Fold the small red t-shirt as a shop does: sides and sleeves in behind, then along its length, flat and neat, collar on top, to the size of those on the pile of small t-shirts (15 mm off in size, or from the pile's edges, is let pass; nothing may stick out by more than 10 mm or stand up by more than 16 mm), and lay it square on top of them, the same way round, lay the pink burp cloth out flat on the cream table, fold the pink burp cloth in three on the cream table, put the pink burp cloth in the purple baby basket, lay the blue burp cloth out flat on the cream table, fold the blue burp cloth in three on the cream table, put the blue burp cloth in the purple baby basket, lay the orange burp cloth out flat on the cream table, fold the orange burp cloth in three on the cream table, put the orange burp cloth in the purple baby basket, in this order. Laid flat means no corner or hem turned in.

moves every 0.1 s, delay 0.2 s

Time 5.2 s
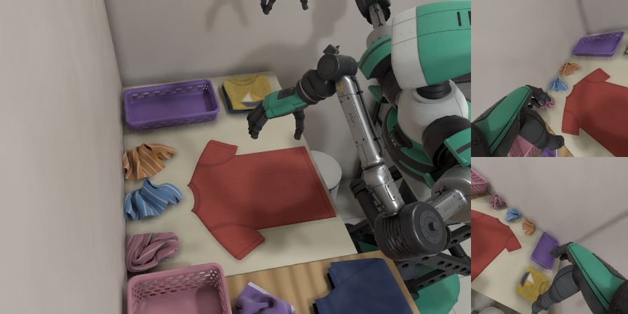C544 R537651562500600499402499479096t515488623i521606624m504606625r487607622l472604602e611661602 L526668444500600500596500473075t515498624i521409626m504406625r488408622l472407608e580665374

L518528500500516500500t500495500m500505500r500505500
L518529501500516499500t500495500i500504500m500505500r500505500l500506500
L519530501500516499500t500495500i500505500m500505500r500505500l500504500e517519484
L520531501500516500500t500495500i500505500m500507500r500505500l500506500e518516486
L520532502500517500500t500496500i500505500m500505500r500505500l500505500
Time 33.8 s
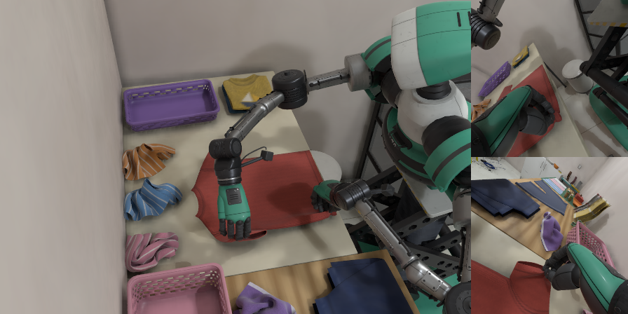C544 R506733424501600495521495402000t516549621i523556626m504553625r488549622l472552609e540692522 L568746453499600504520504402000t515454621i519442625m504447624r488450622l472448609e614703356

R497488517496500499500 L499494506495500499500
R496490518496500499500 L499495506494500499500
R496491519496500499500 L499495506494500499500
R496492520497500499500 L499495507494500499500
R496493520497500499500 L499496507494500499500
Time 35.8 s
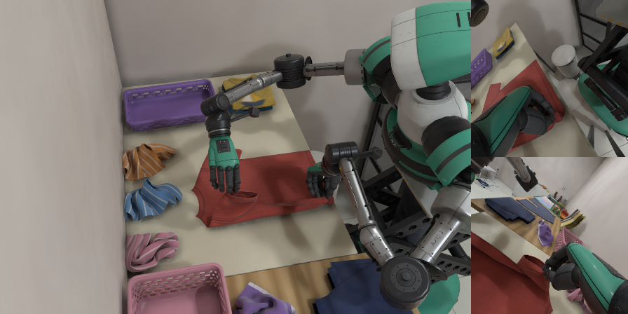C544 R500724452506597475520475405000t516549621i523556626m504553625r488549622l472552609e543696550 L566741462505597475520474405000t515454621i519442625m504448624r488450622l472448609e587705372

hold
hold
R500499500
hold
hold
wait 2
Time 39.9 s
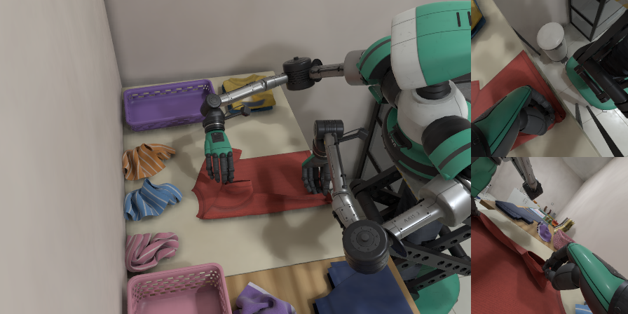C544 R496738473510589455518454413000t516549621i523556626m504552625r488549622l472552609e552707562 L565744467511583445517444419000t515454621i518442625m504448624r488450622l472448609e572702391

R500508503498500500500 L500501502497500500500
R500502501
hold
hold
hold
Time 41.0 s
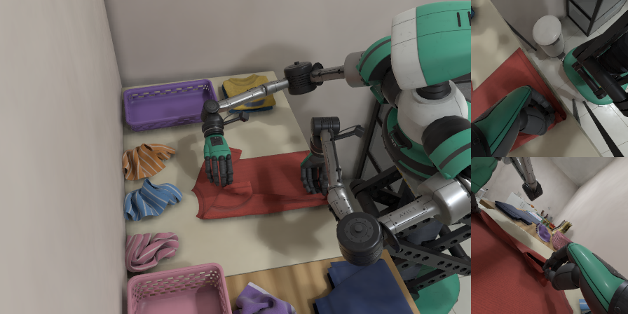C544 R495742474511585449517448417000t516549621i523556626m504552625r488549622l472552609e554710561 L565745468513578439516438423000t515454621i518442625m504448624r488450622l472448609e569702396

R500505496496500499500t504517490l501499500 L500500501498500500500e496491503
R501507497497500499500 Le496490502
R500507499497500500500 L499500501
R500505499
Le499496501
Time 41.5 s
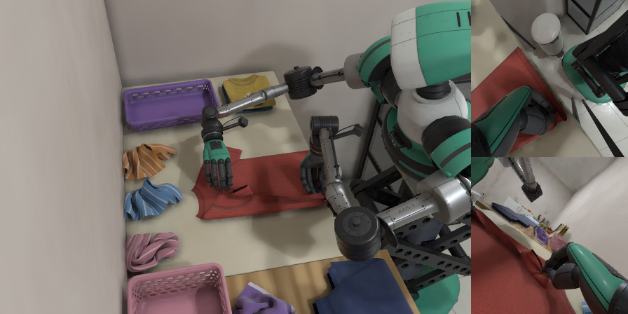C544 R495744471512582443516442420000t515553619i523553625m504550623r488549622l473551609e554713559 L565745469513577437516436425000t515454621i518442625m504448624r488450622l472448609e568699397

hold
hold
hold
hold
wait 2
R501493499502500500500
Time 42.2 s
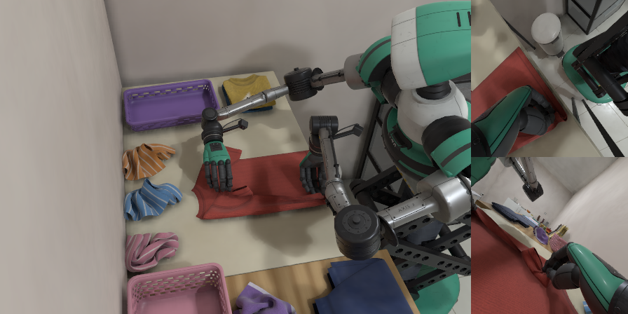C544 R495745471512581442517441421000t515553619i523553625m504550623r488549622l473551609e554714558 L564745469513577437516436425000t515454621i518442625m504448624r488450622l472448609e567698397

R501487498504500500500
R501483497505500501500e495487505
R501483495505500501500
R501482493505500501500
R501483492506500501500
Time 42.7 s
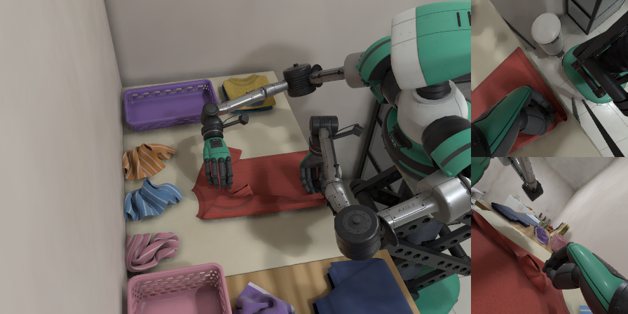C544 R495740470511584447517446418000t515553619i523553625m504550623r488549622l473551609e553711559 L565745469513577437516436425000t515454621i518442625m504448624r488450622l472448609e567698397

R502482490507500501500r500502500l500502500
R502482487507500501500
R502482483507500502500
R502483481508500502500
R503485480508500501500
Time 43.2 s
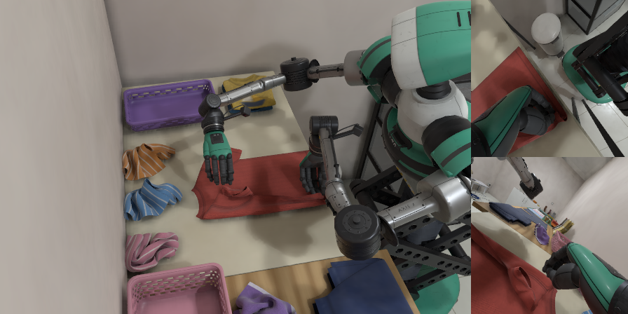C544 R496731465509590457518456412000t515554619i523553625m504550623r488550622l473552609e550705559 L565745469513577437516436425000t515454621i518442625m504448624r488450622l472448609e567698397

R503489480507500501500
R503491481505500501500
R502492482504500501500e492489488
R502494483504500501500
R502495484504500501500
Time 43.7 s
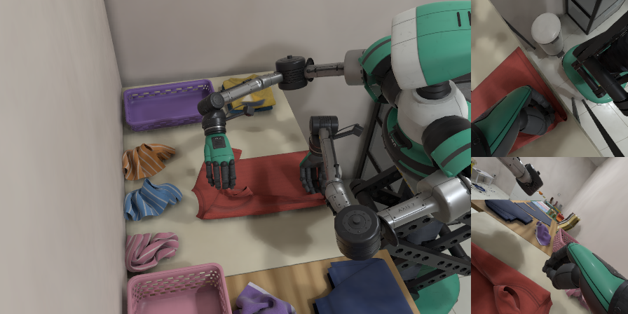C544 R497725455507595469519468407000t515554619i523553625m504550623r488551622l473553609e545699552 L565745469513577437516436425000t515454621i518442625m504448624r488450622l472448609e567698397

R502496484503500501500
R502497485502500501500
R502499491
R501499497501500500500
hold
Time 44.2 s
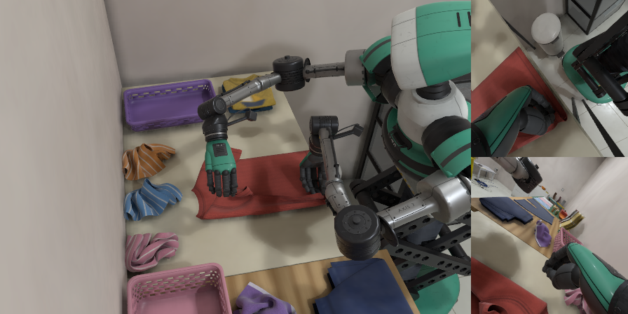C544 R498723447506596474520474406000t515554619i523553625m504550623r488551622l473553609e542695545 L565745469513577437516436425000t515454621i518442625m504448624r488450622l472448609e567698397

hold
R499502506499500500500
R497503511497500500500
R496504515496500499500
R497505515497500499500
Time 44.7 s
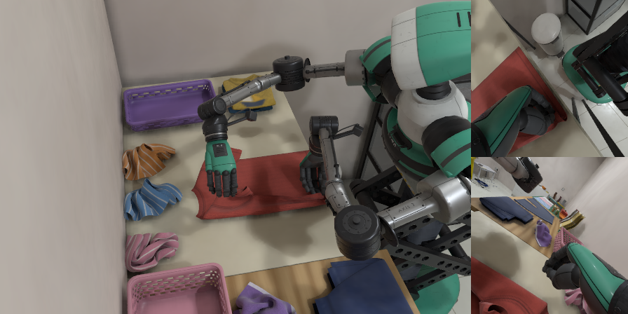C544 R498724449506596474520474406000t515554619i523553625m504550623r488551622l473553609e542695545 L565745469513577438516436425000t515454621i518442625m504448624r488450622l472448609e567698397

R497508516497500499500
R497508517496500500500
R496509519496500499500
R497510519496500499500
R497511519495500499500e506506512
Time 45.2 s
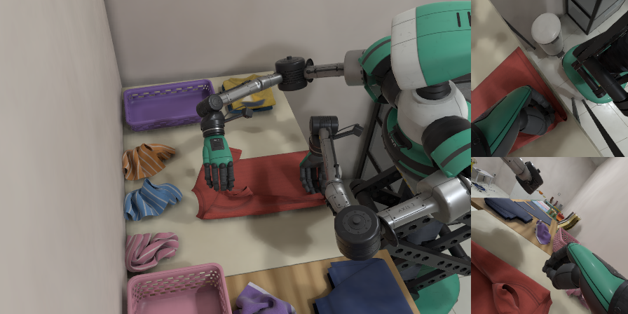C544 R496727457507594467519467408000t515554619i523553625m504550623r488551622l473553609e545699551 L565745469513577438516436425000t515454621i518442625m504448624r488450622l472448609e567698397

R497512518495500499500
R497512517495500499500
R498513515496500499500
R498513513496500499500
R498512511497500500500
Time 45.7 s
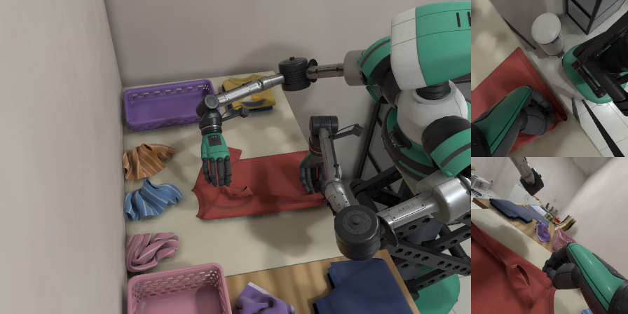C544 R494733466509591459518458411000t515554619i523553625m504550623r488551622l473553609e548703557 L565745469513577437516436425000t515454621i518442625m504448624r488450622l472448609e567698397

R498512509497500500500
R499510507497500499500
R500507504
R500502502
hold
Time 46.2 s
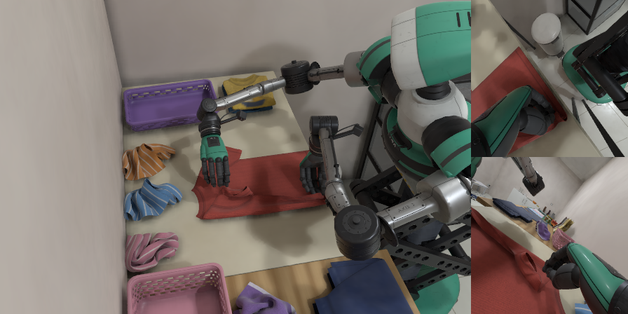C544 R493740471510588454518453414000t515554619i523553625m504550623r488551622l473553609e551707558 L565745469513577437516436425000t515454621i518442625m504448624r488450622l472448609e567698397

hold
R502499498503502500500
R503499497506504501500t503509495i497488495m500498499r500502500l500502500
R504498497507504501500t501492502i498499498m500506500r500508500l500505500
R505498497507505500500t500485505i499502500m500506502r500506500
R504498496507506500500t500478505i500507500m500512502r500508499l500510500
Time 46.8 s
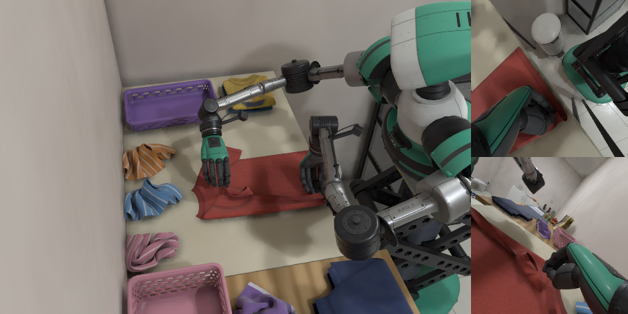C544 R493740471508590457515457411000t515553619i523554625m504550624r488551622l473553609e551707560 L564745469513577437516436425000t515454621i518442625m504448624r488450622l472448609e567698397

R504499497508506501500t500483505i499503500m500507502r500503500l500505500
R504499497509506501500t500486502i499507500m500509500r500507500l500509500
R504498497509507501500t500496501i499502500m500502500r500503500l500503500e498487505
R503498497509507501500t500492500i500507500m500507500r500507500l500507500
R502499497510507501500t500497500i500503500m500502500r500503500l500502500
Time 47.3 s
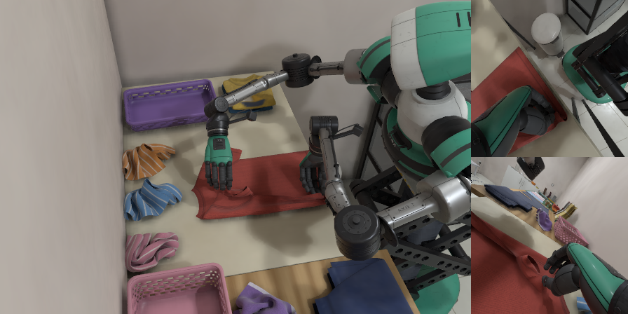C544 R496740470504595470506470405012t515533624i521561625m504561625r488561622l473563609e551703563 L565745469513577437516436425000t515454621i518442625m504448624r488450622l472448609e567698397

R502500497511507500500t500493500i500507500m500507500r500507500l500507500
R501500497510507500500t500490500i500511500m500511500r500511500l500511500
R500504498510507499500t500486500i500514500m500514500r500514500l500513500
R500507498510506499500l500510499
R500509499508505499500
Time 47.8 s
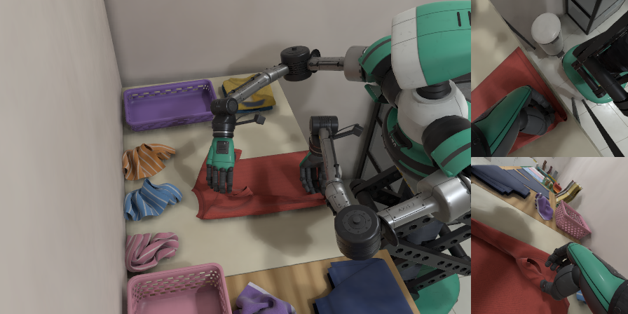C544 R496740469500599488494488401032t515524624i521570625m504570625r488571622l472573610e549697563 L565745469513577437516436425000t515454621i518442625m504448624r488450622l472448609e568698397

R501508499505504500500
R501507500503502500500
R501506500
R500506500
R500506500
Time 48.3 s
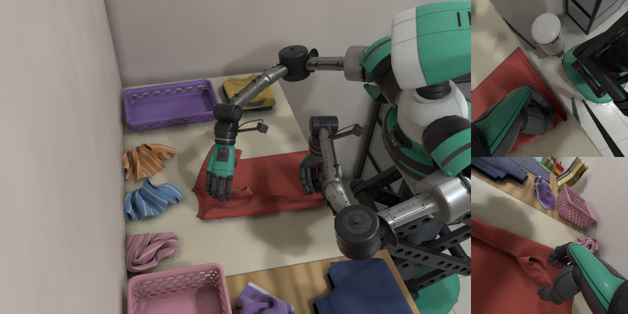C544 R496744469500600500486500401052t515513624i521580625m504580625r488581621l472583609e548696561 L565745469513577437516436425000t515454621i518442625m504448624r488450622l472448609e568698397

hold
R500501500
hold
hold
hold
Rt500504500i500497500m500498500r500497500l500496500
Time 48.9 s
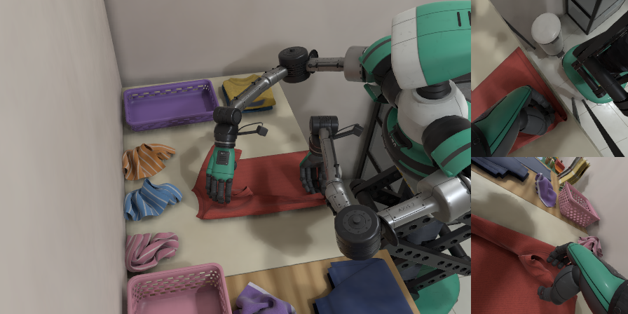C544 R496747469500600500486500401052t515513624i521580625m504580625r488581621l472583609e548697560 L565745469513577437516436425000t515454621i518442625m504448624r488450622l472448609e568698397

R501499501t500505500i500498500m500499500r500494500l500494500
R501499503t501509499i500496500m500498500
R501500504t500504500i500496500m500496500l500496500
R501500504t500503500i500495500m500493500r500495500l500495500
R501499504t500502500i500496500m500495500r500495500l500495500
R501499504t500503500i500494500m500494500r500495500l500494500
R501500503t500503500i500496500r500495500l500494500
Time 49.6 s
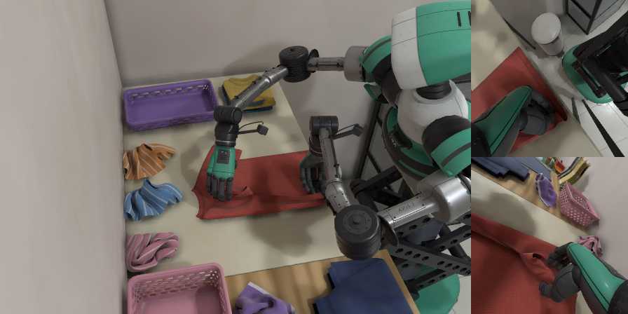C544 R497747470500600500486500401039t515521624i521575625m504575625r488574622l472576609e548697562 L565745469513577437516436425000t515454621i518442625m504448624r488450622l472448609e568698397

R501500503t500505500i500494500m500493500r500495500l500495500
R501499503t500509500r500495500l500495500
R501499504t500510500i500494500m500494500r500495500l500495500
R501500504t500509500m500495500r500495500l500495500
R500500504t500503500i500496500m500495500r500495500l500496500
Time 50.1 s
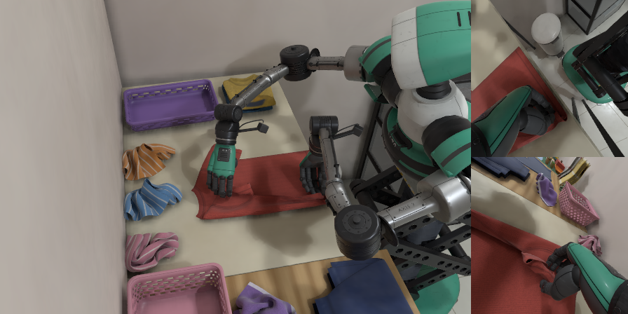C544 R497746472500600500486500401025t515527624i521567625m504566625r488566622l472567609e549697563 L565745469513577437516436425000t515454621i518442625m504448624r488450622l472448609e568698397

R500500504t500503500i500496500m500495500r500495500l500496500
R501500503t500503500i500496500m500495500r500495500l501496500
R501500502i500495500m500495500r500495500l501496500
Rt499504500i500495500m500495500r500495500l500496500
Rt499504500i500495500m500495500r500495500l500496500
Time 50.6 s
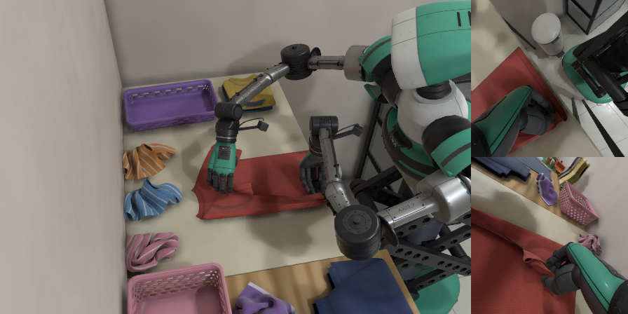C544 R497747474500600500486500401009t516535624i521560625m504559625r488558622l472560609e550697565 L565745469513577437516436425000t515454621i518442625m504448624r488450622l472448609e568698397

Ri500495500m500495500r500495500l500496500
Rt500505500i500494500m500495500r500495500l500496500
Rt500505500i500493499m500494499r500495500l500496500
Rt500507499i500492498m500494499l500496500
Rt501507498i499495498m500497498l500497500
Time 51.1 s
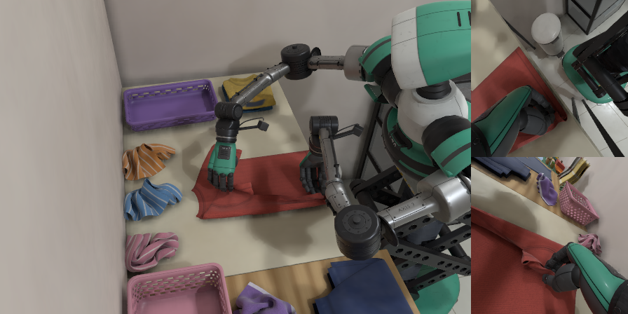C544 R497747474500600500486500401001t515538625i521555626m504553626r488550622l472553609e550697565 L565745469513577437516436425000t515454621i518442625m504448624r488450622l472448609e568698397

Rt501513496i499492498m500496498
Rt502517494i499490497m501495497
hold
hold
hold
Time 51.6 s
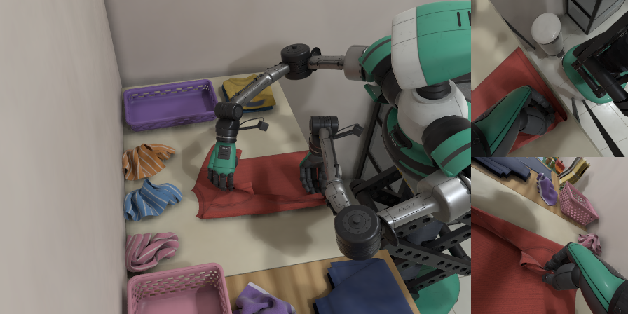C544 R497747474500600500486500401000t515539626i522553627m504551626r488547622l472549609e550697565 L565745469513577437516436425000t515454621i518442625m504448624r488450622l472448609e568698397

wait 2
R501493498500499500500
R501487496500498500500e497492499
R501483494500498500500
R501483494500498500500
R501482492500498500500
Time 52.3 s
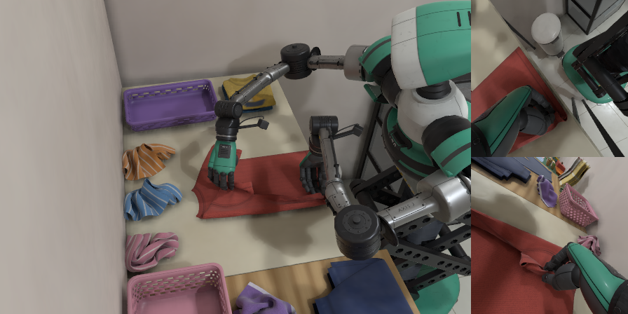C544 R497744473500600500487500401000t515538625i522553626m504551626r488547622l472549609e549695564 L565745469513577437516436425000t515454621i518442625m504448624r488450622l472448609e567698397

R501483490500498500500
R501482486500497500500
R502482484500497500500
R502482482500498500500
R503484481500498500500
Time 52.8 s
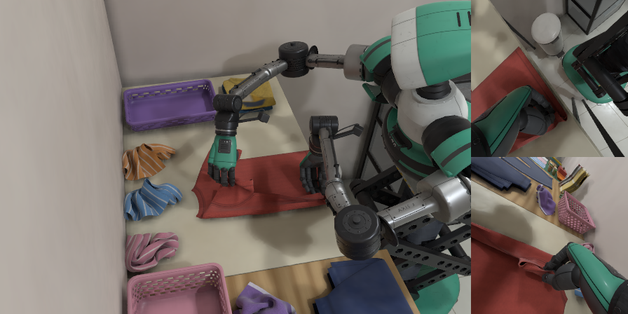C544 R498735469500600500491500400000t515538625i522553626m504551626r488547622l472549609e547692561 L565745469513577437516436425000t515454621i518442625m504448624r488450622l472448609e567698397

R503486480500497500500
R502488480
R502490480499498500500
R503493481499498500500
R503494482500498500500
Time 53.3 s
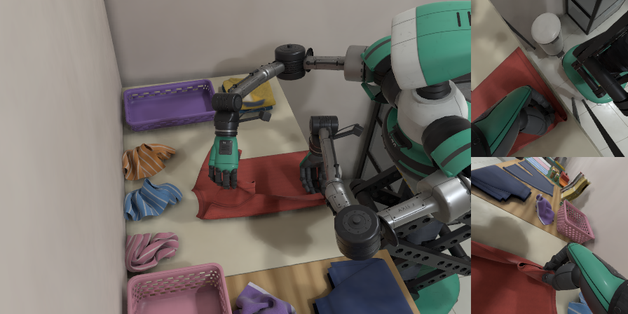C544 R499727458500600501495501400000t515538625i522553626m504551626r488547622l472549609e543690553 L565745469513577437516436425000t515454621i518442625m504448624r488450622l472448609e567698397

R502494482500498500500e496495486
R502495483e496494486
R502497485500499500500
R502498491
R501499497
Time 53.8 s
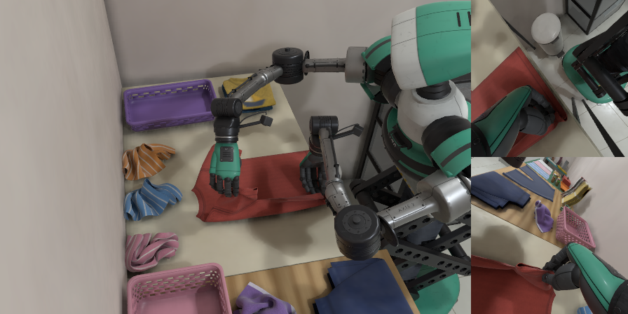C544 R501724449501600500499500400000t515538625i522553626m504551626r488547622l472549609e541688545 L565745469513577437516436425000t515454621i518442625m504448624r488450622l472448609e567698397

hold
hold
hold
R500500500
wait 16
R499502505498500500500
R498504511496501501500
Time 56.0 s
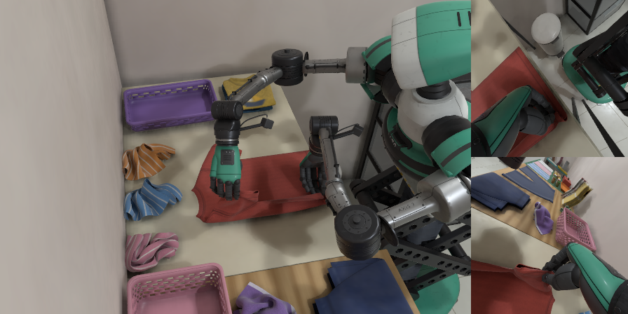C544 R501724446501600500499500400000t515538625i522553626m504551626r488547622l472549609e540688543 L565745469513577437516436425000t515454621i518442625m504448624r488450622l472448609e568698397

R497506514495501501500
R497507515495501500500
R497508516494501500500
R497509516494502500500
R497510517494502500500
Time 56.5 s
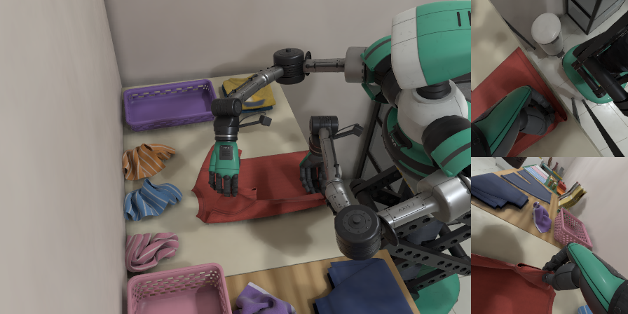C544 R500727452500600493498493400000t515538625i522553626m504551626r488547622l472549609e542691549 L565745469513577437516436425000t515454621i518442625m504448624r488450622l472448609e568698397

R498512518494502500500 L501500500499500500500
R497513518493502501500
R497513517493502501500
R498513515494502500500e510507516
R498513514495502500500
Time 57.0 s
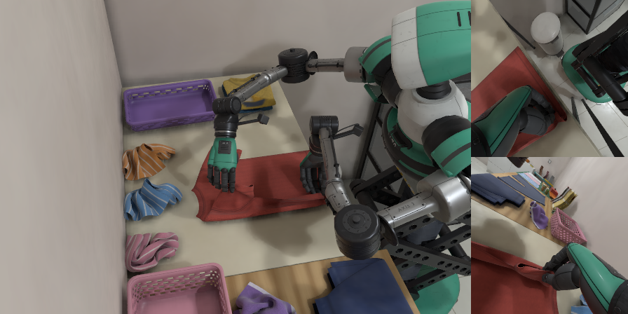C544 R498733461499598480494480402000t515539625i522553626m504551626r488547622l472549609e547697559 L565745469513576437516436425000t515454621i518442625m504448624r488450622l472448609e567698398

R498513512496501500500
R498512510496501501500
R499512509496501501500
R500511508497501500500
R499506505498501500500
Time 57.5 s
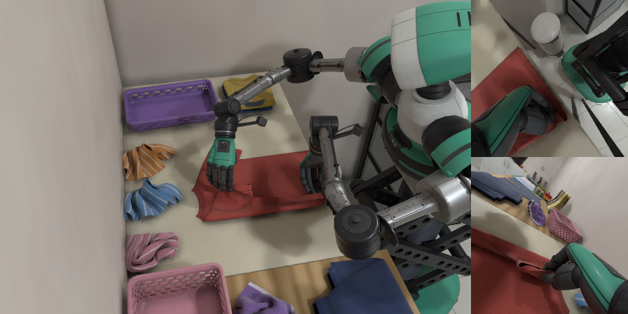C544 R497739467498596472492472404000t515539625i522553626m504551626r488547622l472549609e552701566 L565745469513577437516436425000t515454621i518442625m504448624r488450622l472448609e567698398

hold
hold
hold
hold
R501500500
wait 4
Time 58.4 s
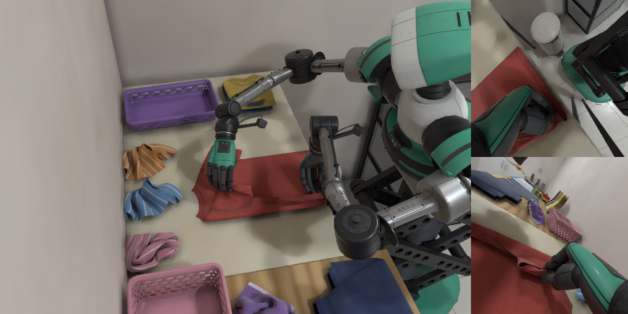C544 R496742468498595469491469405000t515539625i522553626m504551626r488547622l472549609e554703568 L565745469513577437516436425000t515454621i518442625m504448624r488450622l472448609e567698398

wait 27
R500501499503500500500 L500500501
R500503499506500499500
R500505500508500499500 L500500501
R499505501509500499500 L500500502
R500505500509500499500 L500500502
R500505500509500499500 L500500502
